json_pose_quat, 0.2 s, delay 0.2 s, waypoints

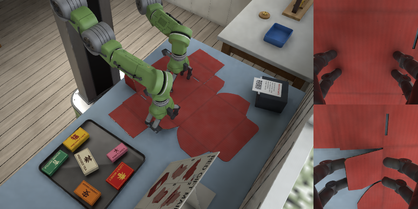R 628 -149 30, 0 10 -100, -1 100 10, 53, tips 18 -34 134, 18 34 134, -18 34 134, -18 -35 134. L 510 52 17, 2 0 -100, 0 100 0, 94, tips 19 53 147, 18 -56 146, -18 -52 146, -18 56 147. Base. Camera 1061 -603 976, -43 42 -80, 69 73 1
{"right": {"position": [0.628, -0.149, 0.030], "rotation": [0.003, -0.006, 0.999, 0.049], "gripper": 0.053, "thumb": [0.018, -0.034, 0.134], "index": [0.018, 0.034, 0.134], "middle": [-0.018, 0.034, 0.134], "ring": [-0.018, -0.035, 0.134]}, "left": {"position": [0.510, 0.052, 0.017], "rotation": [0.008, -0.001, 1.000, -0.001], "gripper": 0.094, "thumb": [0.019, 0.053, 0.147], "index": [0.018, -0.056, 0.146], "middle": [-0.018, -0.052, 0.146], "ring": [-0.018, 0.056, 0.147]}, "base": [0.000, 0.000, 0.000]}

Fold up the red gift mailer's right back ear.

{"right": {"position": [0.628, -0.144, 0.040], "rotation": [0.000, -0.006, 0.999, 0.049], "thumb": [0.018, -0.034, 0.133], "index": [0.018, 0.035, 0.134], "middle": [-0.018, 0.035, 0.134]}, "left": {"position": [0.507, 0.053, 0.006], "rotation": [0.003, 0.001, 1.000, 0.001], "gripper": 0.076, "thumb": [0.019, 0.051, 0.147], "index": [0.018, -0.046, 0.147], "middle": [-0.018, -0.054, 0.147], "ring": [-0.018, 0.046, 0.147]}}
